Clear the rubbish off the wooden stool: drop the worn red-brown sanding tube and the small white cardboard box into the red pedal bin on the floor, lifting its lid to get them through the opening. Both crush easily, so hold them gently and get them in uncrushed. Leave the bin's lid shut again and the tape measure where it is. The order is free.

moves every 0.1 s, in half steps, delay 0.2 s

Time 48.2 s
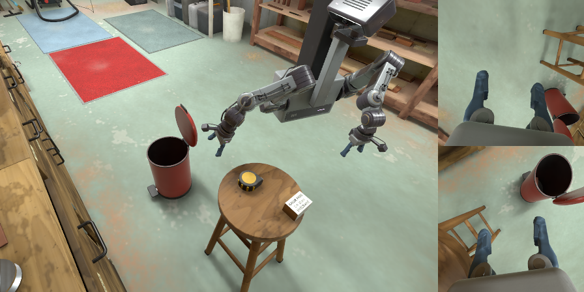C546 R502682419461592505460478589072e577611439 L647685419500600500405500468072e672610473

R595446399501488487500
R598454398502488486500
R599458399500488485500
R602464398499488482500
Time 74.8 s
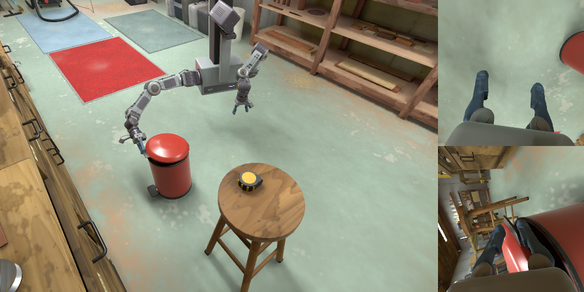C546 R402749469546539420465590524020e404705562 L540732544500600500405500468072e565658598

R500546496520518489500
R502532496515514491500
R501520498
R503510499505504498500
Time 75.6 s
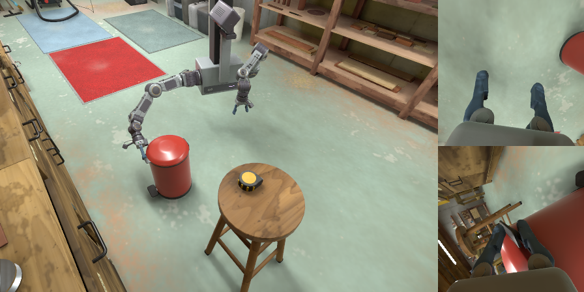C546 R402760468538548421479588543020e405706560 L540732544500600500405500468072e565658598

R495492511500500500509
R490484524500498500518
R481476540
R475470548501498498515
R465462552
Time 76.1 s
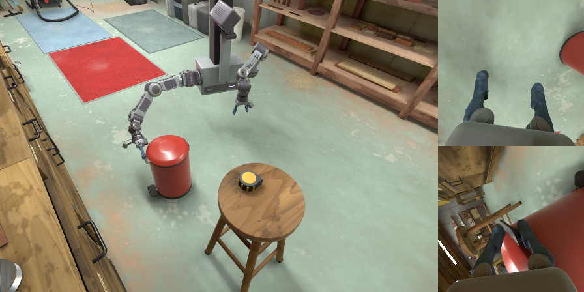C546 R401759470538548421479588543025e404705561 L540732544500600500405500468072e565658598

R456456549500500500512
R461464536500500500500
R473476519500500500520
R484488506
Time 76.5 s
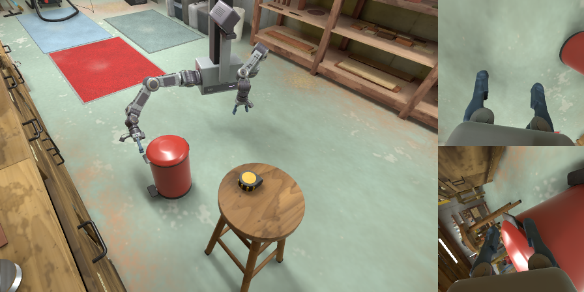C546 R396753478539548421479588543044e402698566 L540732544500600500405500468072e566658598

R490492502500500500513
R482486501
R469476502
R442460504
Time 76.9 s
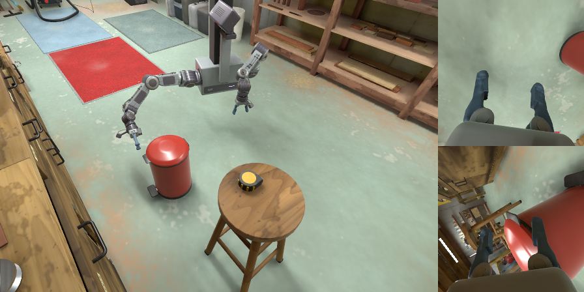C546 R392750480539548421479588543068e401697568 L540732544500600500405500468072e566658598

R422446504
R420446505
R430452507
R449466507
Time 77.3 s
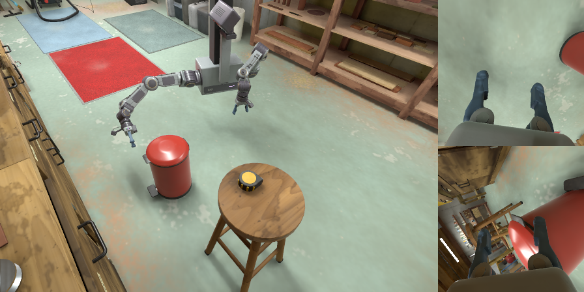C546 R386745480539548421479588543072e399701569 L540732544500600500405500468072e566658598

R470478505
R484490502
hold
hold
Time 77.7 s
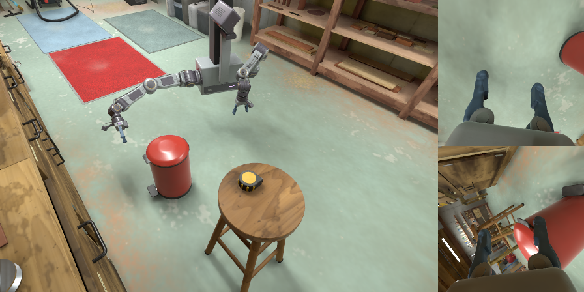C546 R375738482539548421479588543072e398706570 L540732544500600500405500468072e566658598

hold
hold
hold
hold
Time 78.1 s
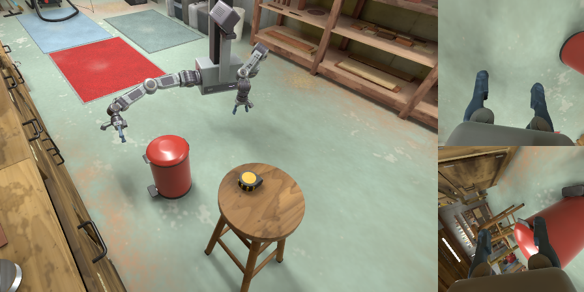C546 R374737482539548421479588543072e398706570 L540732544500600500405500468072e565658598

hold
hold
hold
hold
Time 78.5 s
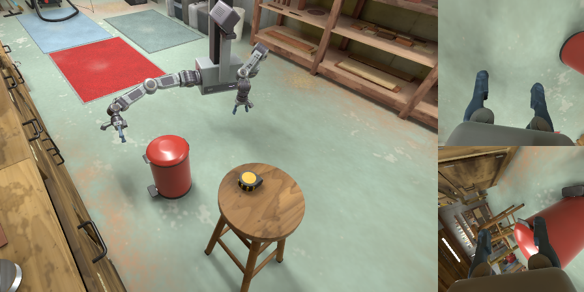C546 R374737482539548421479588543072e398706570 L540732544500600500405500468072e565658598

hold
hold
hold
hold
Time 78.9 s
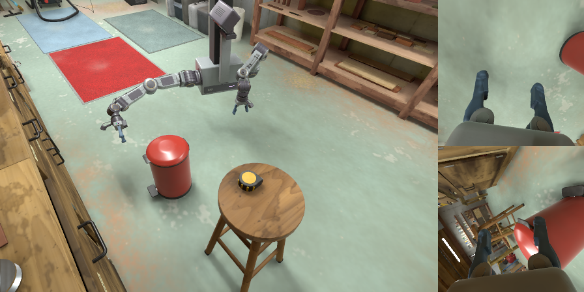C546 R374737482539548421479588543072e398706570 L540732544500600500405500468072e565658598

done
